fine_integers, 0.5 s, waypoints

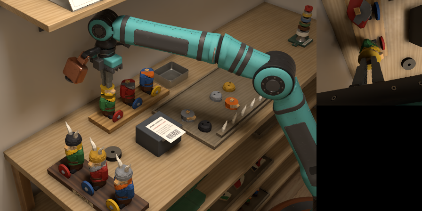R 792 437 158, 0 -1 -100, -99 -11 0, 11. Base. Camera -241 1190 1043, 57 -55 -61, -68 -73 3
79171,43712,15769,23393,-20915,67,1070,0,0,0

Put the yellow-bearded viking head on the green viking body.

79283,43783,15608,23404,-20930,56,0,-2,-15,0
